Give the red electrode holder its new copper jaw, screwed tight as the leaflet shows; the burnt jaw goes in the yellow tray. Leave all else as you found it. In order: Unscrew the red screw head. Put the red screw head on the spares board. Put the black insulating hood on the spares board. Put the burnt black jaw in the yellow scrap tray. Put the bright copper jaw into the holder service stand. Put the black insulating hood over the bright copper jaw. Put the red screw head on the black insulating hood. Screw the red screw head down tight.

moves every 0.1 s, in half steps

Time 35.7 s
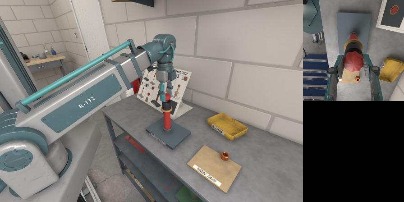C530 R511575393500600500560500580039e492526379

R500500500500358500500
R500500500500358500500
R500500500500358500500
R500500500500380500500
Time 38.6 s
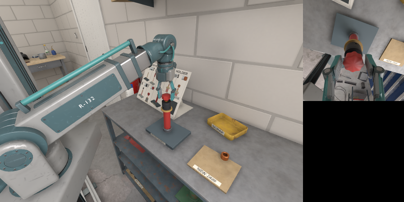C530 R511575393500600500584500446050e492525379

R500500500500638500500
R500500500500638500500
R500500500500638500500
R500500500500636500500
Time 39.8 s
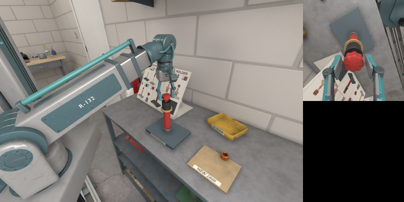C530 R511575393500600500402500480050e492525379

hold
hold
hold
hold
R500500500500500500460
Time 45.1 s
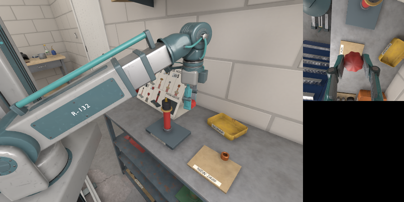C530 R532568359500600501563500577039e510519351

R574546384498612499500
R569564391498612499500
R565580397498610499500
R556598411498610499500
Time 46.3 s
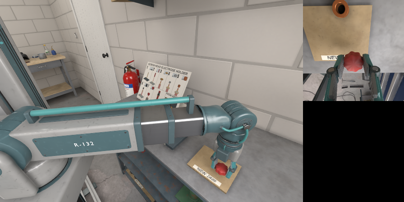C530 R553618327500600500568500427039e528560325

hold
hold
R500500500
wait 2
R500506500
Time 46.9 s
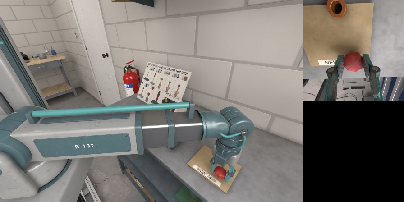C530 R552622327500600500567500426039e528563325

R500514500
R500520500
R500520500
hold
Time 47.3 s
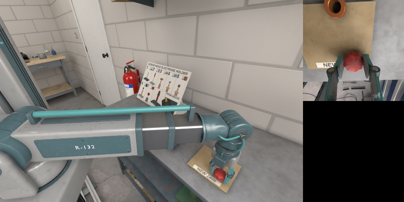C530 R552625327500600500567500426039e528565325

R500506500
hold
hold
R500500500500500500519
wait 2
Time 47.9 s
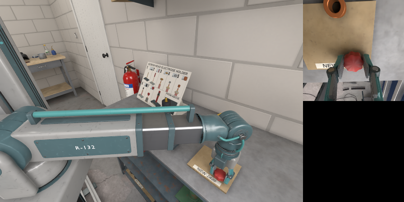C530 R552625327500600500567500426041e528566325

hold
hold
hold
R500488500
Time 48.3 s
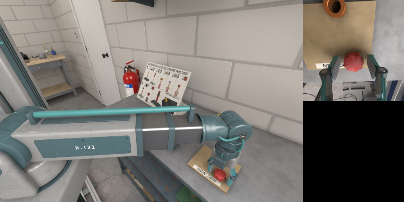C530 R552625327500600500567500426058e528566325

R500468500
R500436500
R499406502
R498384506
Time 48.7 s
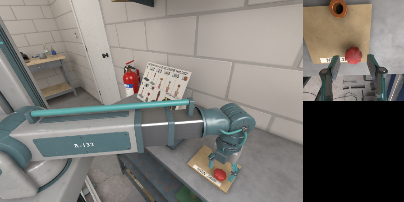C530 R553616327500600500567500426058e527559325

R494374511
R487370521
R479372531
R469378547
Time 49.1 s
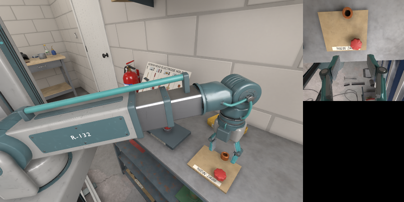C530 R551595330500600500567500426058e526541327

R460388560
R453400575
R445414587
R440430596
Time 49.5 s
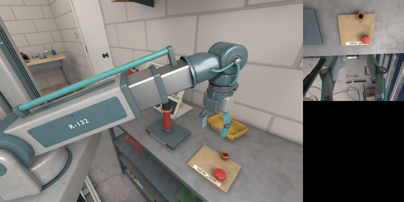C530 R544577341501600500567499426058e520527337

R433444604
R429458609
R428470613
R428480613
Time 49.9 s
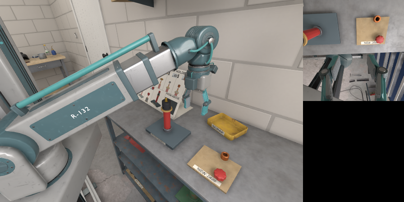C530 R533569358501600500567499426058e510520351

R427488615
R427496615
R426502616
R428514613
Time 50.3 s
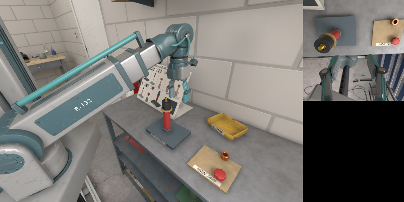C530 R521568378501600499567499426058e500519367

R432530606
R446554583
R468576550
R487582521
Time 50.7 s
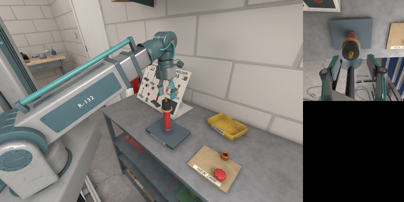C530 R511575393500600499567499426058e492525379

R496572505
R500548500
R500526500
R500510500500500500500
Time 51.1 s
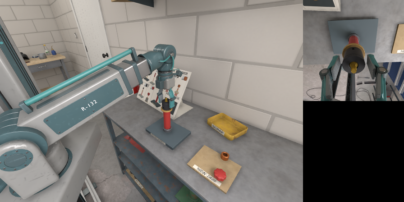C530 R511585393500600500567500426058e491533379

R500502500
hold
hold
R500500500500500500460
R500500500500500500460
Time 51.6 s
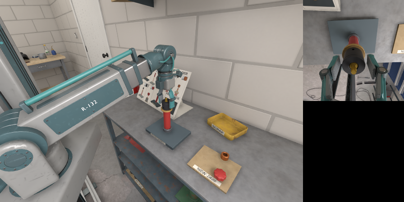C530 R511585393500600500567500426058e491533379

R500500500500500500460
R500500500500500500460
R500500500500500500460
R500500500500500500490
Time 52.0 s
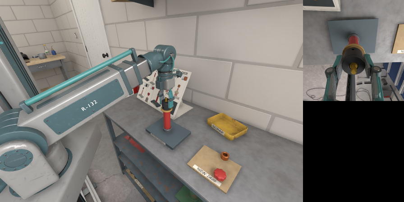C530 R511585393500600500567500426043e491533379

R500486500500500500490
R500462500500500500490
R500430500
R500408500
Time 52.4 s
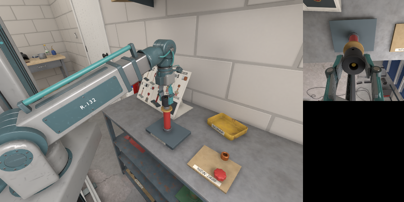C530 R511578393500600500567500426043e491529379

R512406483
R531422453
R553448421
R566472400
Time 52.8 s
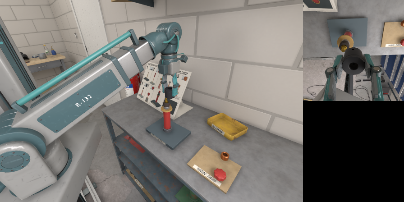C530 R516566385500600500567500426043e495518374

R573494392
R574510390
R571528391
R568546394
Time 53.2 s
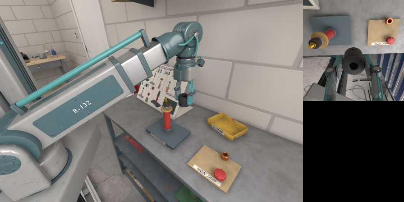C530 R528567367500600500567501426043e505518359

R563566403
R557584414
R548600428
R539614442
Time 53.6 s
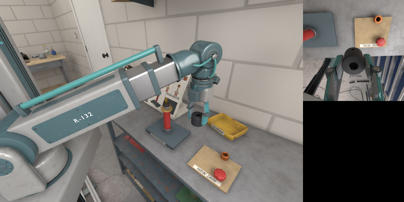C530 R537581353499600500567500426043e513528347

R528622457
R519628469
R513630479
R509632486
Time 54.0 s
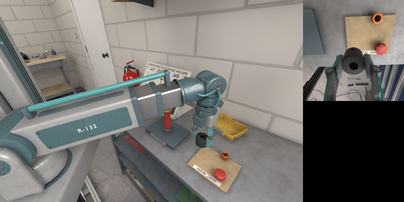C530 R541603347500600500567500426043e516546342

R505620491
R501600496
R499568497
R498536499
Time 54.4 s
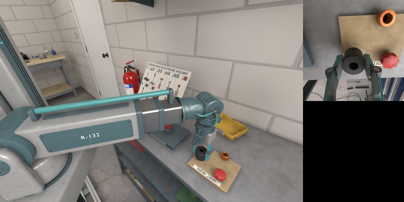C530 R541619347500600500567500426043e517560341

R500514500
hold
hold
R500506500
R500512500
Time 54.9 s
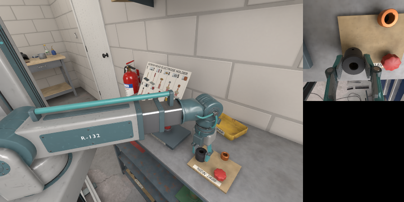C530 R541620347500600500567500426043e517562341

R500518500
R500520500
hold
hold
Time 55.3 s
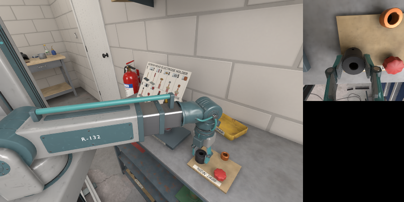C530 R541623347500600500567500426043e517564341

R500502500
hold
hold
R500502500500500500515
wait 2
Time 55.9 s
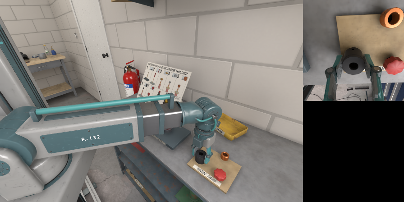C530 R541624347500600500567500426046e517565341

hold
hold
hold
R500488500
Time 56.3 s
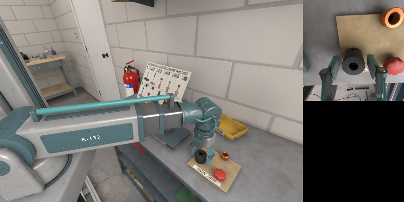C530 R541624347500600500567500426058e517565341

R500466500
R499434502
R499404502
R498382506
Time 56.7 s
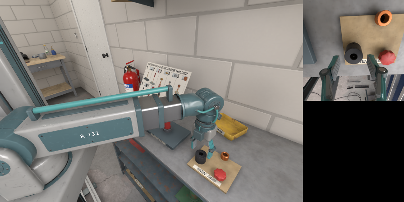C530 R541612347500600500567500426058e517557341

R495372509
R490368518
R483368526
R474374538
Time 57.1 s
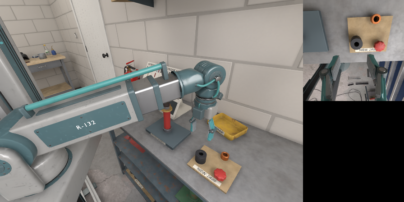C530 R539590350500600500567499426058e515540343

R465382552
R453396569
R444412582
R435430596
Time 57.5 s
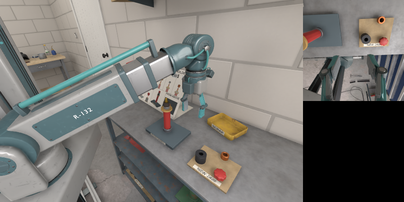C530 R532573361501600499567499426058e510525352

R430450605
R428468611
R425484614
R426502612
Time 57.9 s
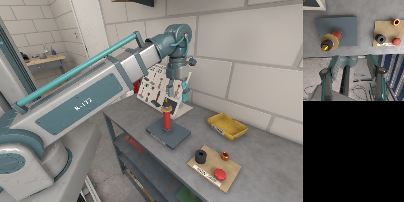C530 R520568379501600499567499426058e500519366

R427524608
R442550588
R464574555
R485582525
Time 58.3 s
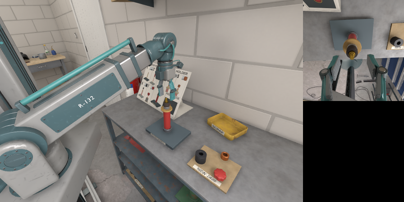C530 R511576393500600499567499426058e492524379

R496572505
R500550500
hold
hold
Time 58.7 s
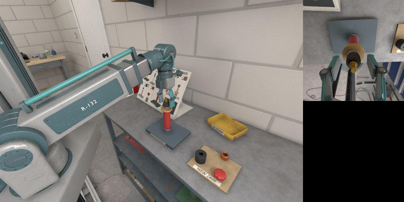C530 R511584393500600499567500426058e491533379

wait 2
R500500500500500500460
R500500500500500500460
R500500500500500500460
hold
